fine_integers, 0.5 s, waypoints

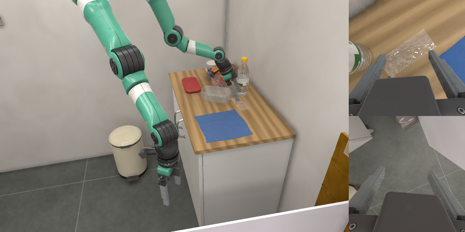R 360 -418 78, 1 0 -100, 0 -100 0, 80. L 408 300 59, 44 6 -90, 13 -99 0, 80. Base. Camera 654 -913 771, -38 73 -56, 91 42 -8
35963,-41850,7760,31386,2,81,8000,40754,30025,5896,-30260,-1934,-7005,8000,0,0,0

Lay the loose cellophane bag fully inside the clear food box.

36025,-41962,6846,31415,2,2,8000,40753,30010,5045,-30251,-1933,-7026,8000,-5,9,1
